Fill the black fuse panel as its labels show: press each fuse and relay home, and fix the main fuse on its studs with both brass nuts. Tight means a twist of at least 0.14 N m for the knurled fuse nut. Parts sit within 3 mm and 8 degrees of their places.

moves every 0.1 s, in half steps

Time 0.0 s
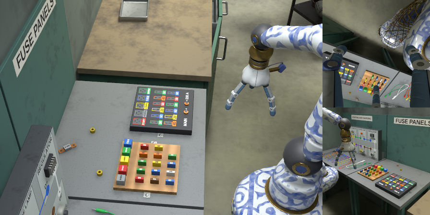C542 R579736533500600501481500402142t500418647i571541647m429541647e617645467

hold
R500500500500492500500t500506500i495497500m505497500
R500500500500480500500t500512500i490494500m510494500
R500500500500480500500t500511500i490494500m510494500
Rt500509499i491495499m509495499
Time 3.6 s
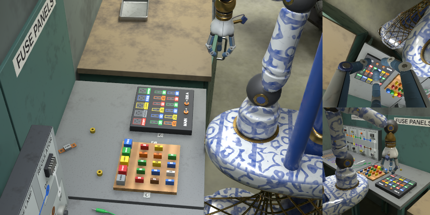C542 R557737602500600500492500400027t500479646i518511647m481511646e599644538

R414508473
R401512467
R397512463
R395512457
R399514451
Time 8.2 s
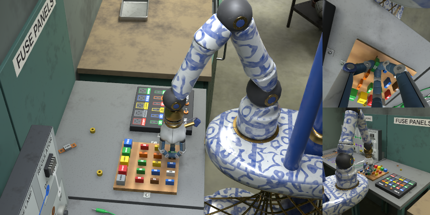C542 R514784517499600499492499400002t500488645i505506643m495506643e555651525

R488454528499500498500
R479466549
R470484575
R464494592
R460500599
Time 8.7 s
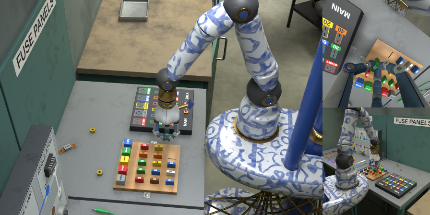C542 R508776532500600498492498400003t500488645i505506643m495507643e558649532

R460500602
R462502598
R464502592
R473506569e471516518
R482510544
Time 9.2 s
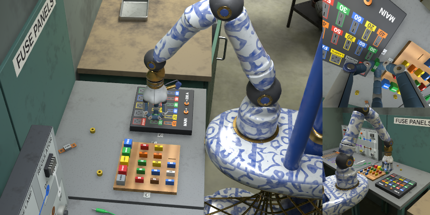C542 R498777557500600498492498400002t500488645i505506643m495507643e549653540

R492516520
R497518507
R500514500
R499508498
R500504500
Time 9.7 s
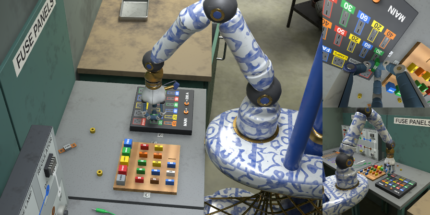C542 R497781559500600499492499400002t500488645i505506643m495507643e546655541

hold
hold
hold
R501504502
R502508503503502500500
R501508502
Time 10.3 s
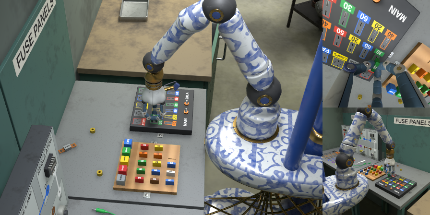C542 R498782560500600499492499400002t500488645i505506643m495507643e545656541

R500506500
R500506500
R500506500
hold
hold
hold
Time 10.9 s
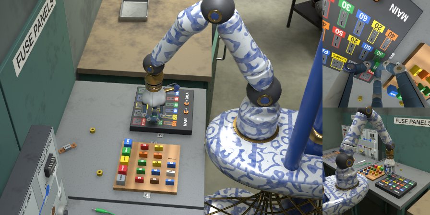C542 R498783560500600500491500400002t500488645i505506643m495506643e544656541

R500508500
R500514500
R500518500
R500522500
R500524500
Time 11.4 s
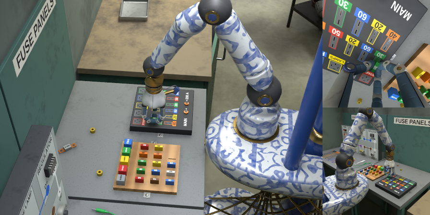C542 R497786560500600500491500400002t500489644i505507643m496507643e542658542

R500520500m532477464
R500522500i467477463m532477464
hold
hold
R500512500
R502504499
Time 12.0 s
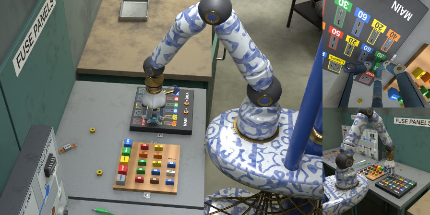C542 R497786560499600500491500400003t500489644i505507643m496507643e542658542

R502500499
R500498500
Ri467477462
R499498498
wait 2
Rt500518490i480486484m519486485
R500498500t500500499i499500500m501500500
Rt500499500i501500500m500501500
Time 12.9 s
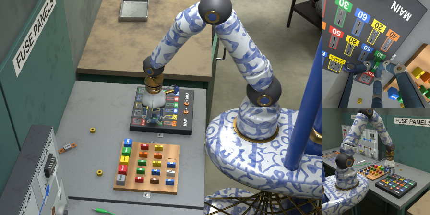C542 R497786560500600500491500400004t500488645i505507644m495507644e543657542

Rt500499499i501501499m499501499
Rt500499499i501500499m499500499
Rt500499499i501501499m499500499
Rt500494501i507502501m493502501
Rt500493502i508502502m491502502
Ri508501502m491502503
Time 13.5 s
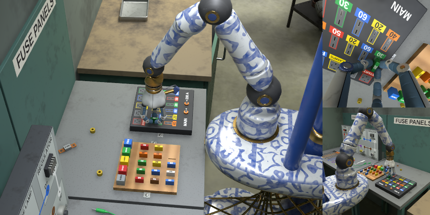C542 R497786560500600500491500400018t500481645i512510645m488510644e543657542

Rt500498501i506501502m494501502
hold
Rm498500501
hold
hold
R500494500
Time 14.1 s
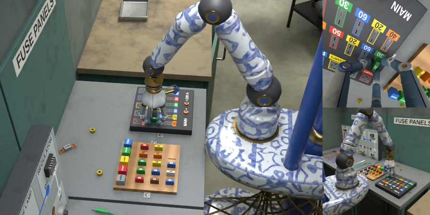C542 R497785560500600500491500400026t500479646i518511646m482511647e543657542

R500482500
R503470493
R507460483
R513460459
R521470429
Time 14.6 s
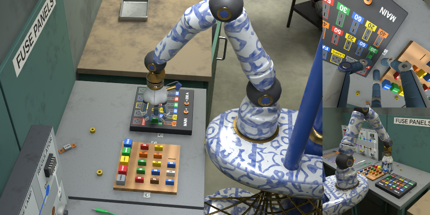C542 R499777554499600500491500400026t500479646i518511647m482511647e550653539

R529482406499498498500
R533492395
R534498392
R534500392
R532502394
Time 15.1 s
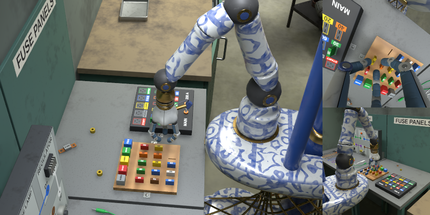C542 R508775525500600500492500400026t500479646i518511647m482511647e559649530

R532506396497498500500
R527514410
R519524437
R509530464e480512472
R504528485
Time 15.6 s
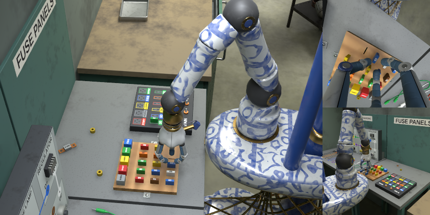C542 R513781507500600499493499400026t500479646i518511647m482511647e558651522

R500520497
R500512503
R501506502
hold
hold
hold
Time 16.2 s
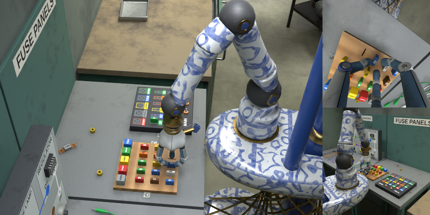C542 R513783507500600499493499400026t500479646i518511647m482511647e555652521

R500506500
R500514500
R500520500
R500520500t500502500i498498500m503498500
R500516500t500504500i496497500m505497500
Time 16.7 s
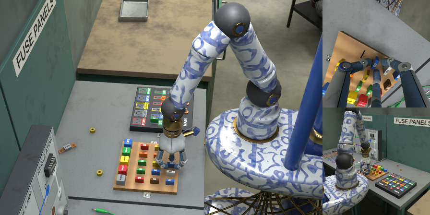C542 R513788507500600499493499400024t500480646i517510647m483510647e552654520

R500510500t500504500
R500506500t500504501i496497500m505497500
R500502500t500504500i496497500m505497500
Rt500505500i496498500m505497500
Rt500501500i495497500m505497500
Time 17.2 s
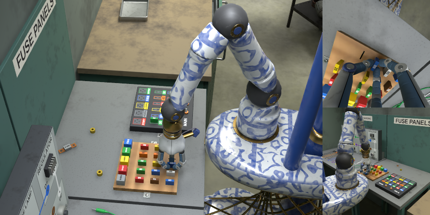C542 R513789507500600499493499400012t500485647i512507647m489507648e551654519

Ri500500499m506496499
R500498500t500509496i491494495m510493494
R500490500t500524486i475485480m525484479
R500478500t500536474i463478463m535478461
R501458502t500537471i465477461m535476458
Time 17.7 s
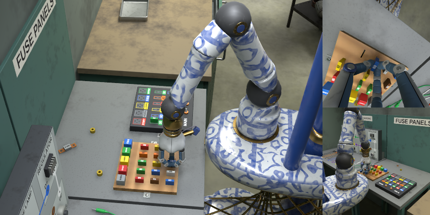C542 R513785507500600499493499400002t500487646i505506644m496505645e553653520

R499442506t500536472i465478460m536477457
R495440521t500535473
R489450540
R483470566
R477488585
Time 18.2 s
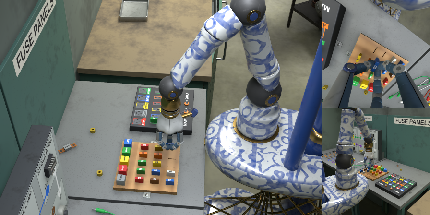C542 R511773518500600498493498400002t500488645i505506644m496506645e562648527

R474496597
R474500602
R475500603
R474500605
R474500605
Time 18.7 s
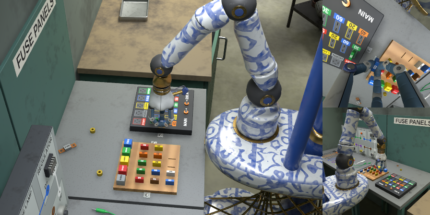C542 R504773546500600498493498400002t500488645i505506644m496506645e558649535

R474502605
R475504599
R478510587e463518524
R485522562
R490530534
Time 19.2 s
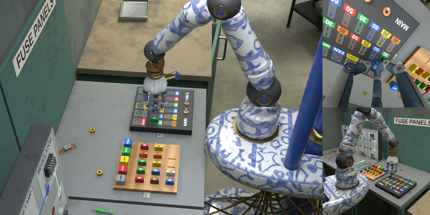C542 R499776568500600499493499400002t500488645i505506644m496506645e549654543

R495528513
R500522503
R502516499
R500508500
hold
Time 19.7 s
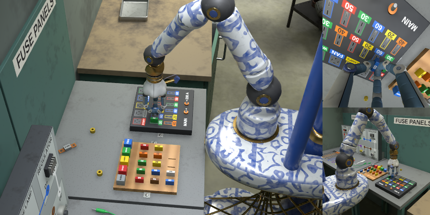C542 R498781569500600499493499400002t500488645i505506644m496506645e545656544

R500500500
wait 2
R500502500501504502500
R500506500501506502500
R502508499
R502508499
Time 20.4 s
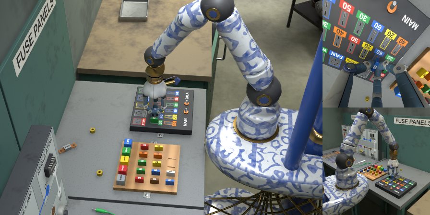C542 R498782568499600500490500400002t500488645i505506644m496506645e544657544

R500506500
R500504500
Rt500534474
R500502500
hold
hold
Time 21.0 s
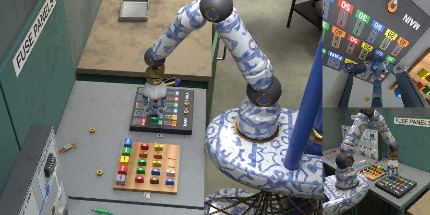C542 R498783569499600500491500400002t500488645i505506644m496506645e544657545

R500508500
R500514500
R502520499
R502522499
R500526500
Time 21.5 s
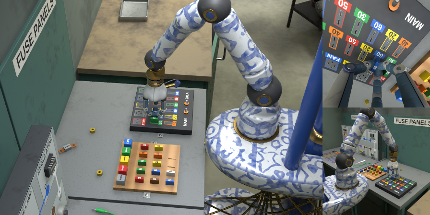C542 R498786569499600500491500400002t500488645i505506643m496506645e542658545

R500524500
R502522499
Ri466477461
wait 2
R500512497
R500504497
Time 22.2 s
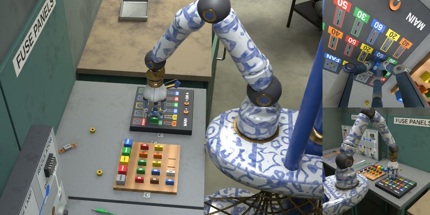C542 R498786569499600500490500400002t500489644i505507643m496506645e542658545

R500500497
R502498499
R500498500
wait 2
Rt500519489i480486483m521485482
Rt500499500i499500500m501500500
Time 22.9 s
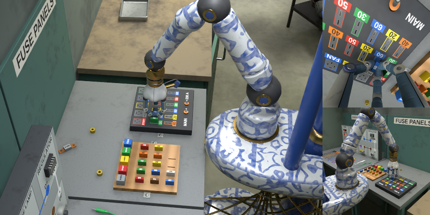C542 R498786569499600500491500400003t500488645i505506644m496507645e542658545

Ri501500500m499500500
Rt500499500i501501500m499500500
R500500500t500499499i501500499m499500499
Rt500499499i501501499m499501499
Rt500493500i507503501m491504500
Rt500491501i508502502m490503501
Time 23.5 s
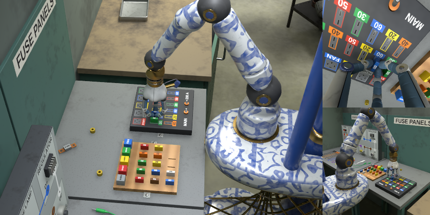C542 R498785569499600500491500400016t500481645i511509644m490510645e542658545

Rt500494501i508502502m491502501
Rt500499501i506501502m494500501
Rt500502501
hold
Ri501500500
hold
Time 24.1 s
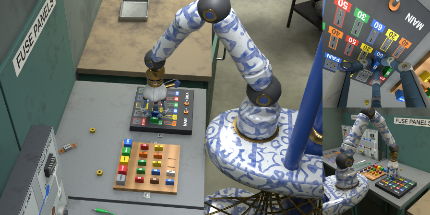C542 R498785569499600500491500400026t500479647i518511647m482510646e542658545

R500494500
R500482500
R501470494
R503460483
R504462458
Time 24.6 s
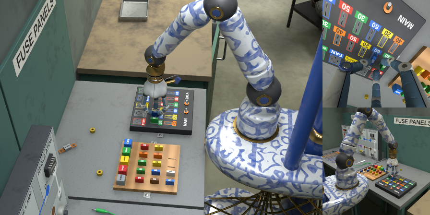C542 R499779566499600500490500400026t500479647i518511647m482510646e546655543

R507470427500498500500
R509482403
R510492393499498498500
R510500390499496498500
R511506391
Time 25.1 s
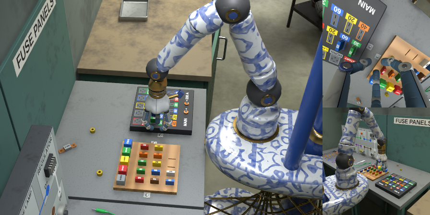C542 R501776539499600500493500400026t500479647i518511647m482510646e553651534

R509514410499498498500
R506524437e486510470
R503530466e479512478
R502528486
R500520497
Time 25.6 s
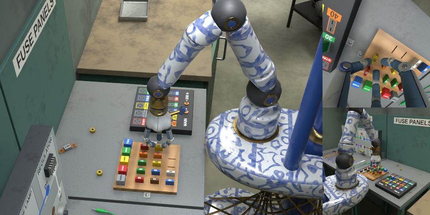C542 R502782527500600500493500400026t500479647i518511647m482510646e550653527

R501512502
R500506503
hold
R500500500
hold
hold
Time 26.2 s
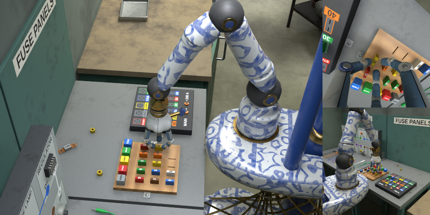C542 R502783527500600499494499400026t500479647i518511647m482510646e549654527

R500506500
R498514501499502498500
R498518501
R498518501t500503500i498499500m502499500
R500516500t500505500i496497500m504498500
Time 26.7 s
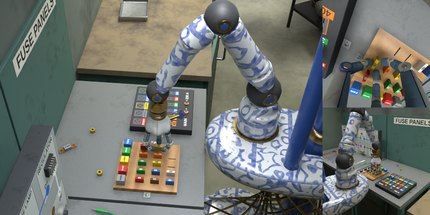C542 R502787527501600499493499400024t500480647i518510647m482510646e546656527

R500512500t500505500
Rt500505500i496497500m504498500
Rt500505500i496498500m504498500
Rt500505500i495498500m504498500
Rt500507497i492495496m508495496
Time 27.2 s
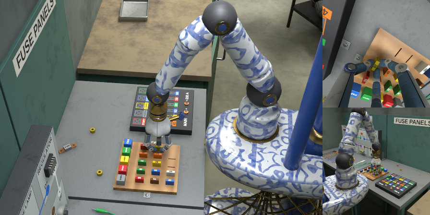C542 R502788527501600499493499400013t500486648i512508647m487508647e544657527

Rt500521487i475485481m524485482
Rt500532475i464478464m536478465
R500490500t500536471i467476462m533477463
R500478500i467477462m533477463
R500456500t500534473
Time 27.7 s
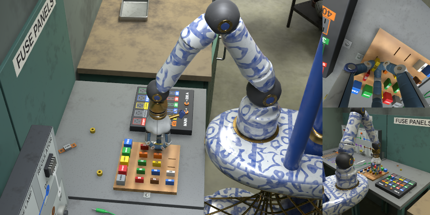C542 R502785527501600499493499400003t500489645i505507643m495507643e546655527

R499442506
R499442520
R498452538
R495468565
R493486586500500500500
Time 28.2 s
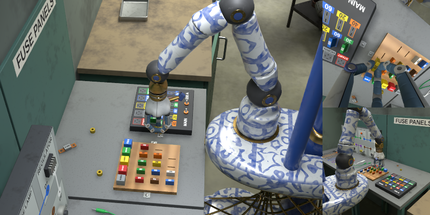C542 R501773538501600499493499400003t500489645i505507643m495507643e556650532

R495498599
R494500605
R493500608
R494502605
R494504598e476514529
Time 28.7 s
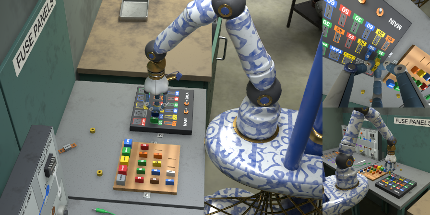C542 R500773566501600498493498400003t500489645i505507643m495507643e552652542

R494510588501500502500
R496522560
R499532533
R499530513
R500522503
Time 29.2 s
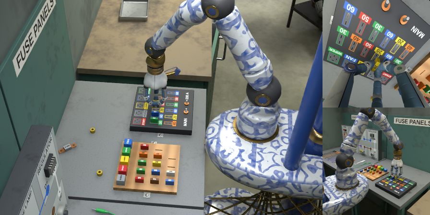C542 R499779578500600499493499400003t500489645i505507643m495507643e545657548

R502514499
R500508497
hold
R500500500
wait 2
R500502500503500500500
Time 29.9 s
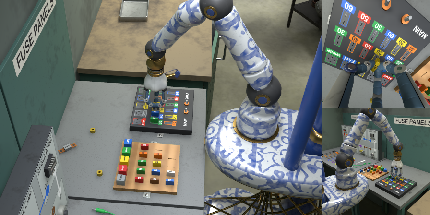C542 R499781577500600499493499400003t500489645i505507643m495507643e544657548

R500504503
R500506503501498502500
R500506503
R500506500
hold
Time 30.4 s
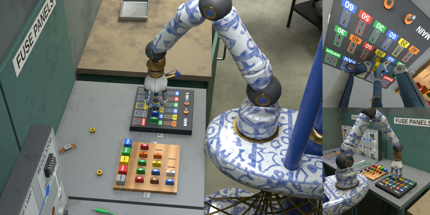C542 R499783578499600500494500400003t500489645i505507643m495507643e543658548

R500502500
hold
R500502500
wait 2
R500508500
R500514500
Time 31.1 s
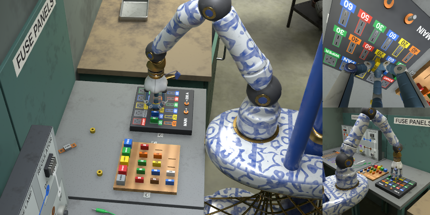C542 R499783578499600500494500400003t500489645i505507643m495507643e543658549

R500520500
R500522500
R500522500t500533474i467476463
R500520500
R500520500
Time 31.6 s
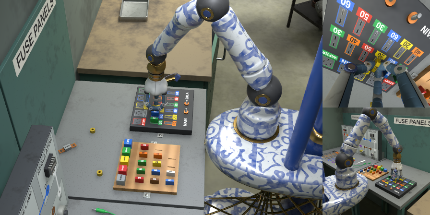C542 R499786578499600500494500400003t500490644i505508643m495508642e541659549

R500520500
Rm532476464
hold
R500510500
R500502500
R500498500
R500496500
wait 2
R500496500t500518489i481486484m519486485
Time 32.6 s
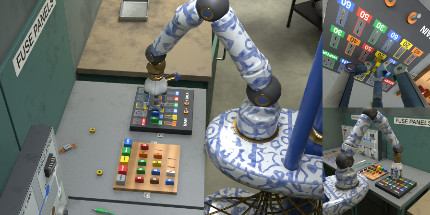C542 R499785578499600500494500400003t500490645i505508643m495508643e542659549

Rt500500499i499500500m501500500
Rt500499500i501500500m499500500
Rt500499500i501501500m499501500
Rt500499499i501500499m499500499
Rt500499499i501501499m499501499
Rt500494500i507501501m494501501
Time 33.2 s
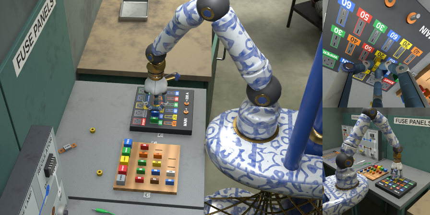C542 R499785578499600500494500400010t500486645i508510644m492510643e542659549

Rt500493501i510501502m491501502
Rt500494502i510501503m491501503
Ri506500502
Rm497500501
hold
Rm499500500
hold
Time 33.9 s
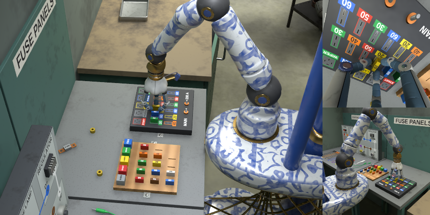C542 R499785578499600500494500400026t500479647i518511647m482511646e542659549

R500494500
R500484500
R500472493
R498462484
R492462461
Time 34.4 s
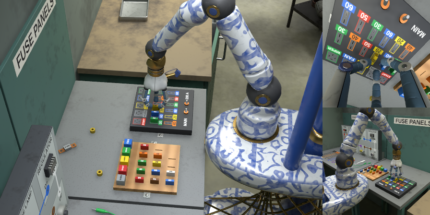C542 R499778575499600500494500400026t500479647i518511647m482511646e545656547

R486472432
R482484410
R481492398499502498500e502496452
R481498393
R480500392
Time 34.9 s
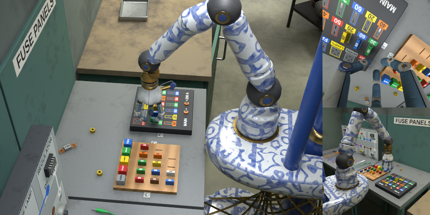C542 R494775550500600500493500400026t500479647i518511647m482511646e548654536

R480502396
R480508399
R484516416
R491526445497500500500
R495530472m499500500
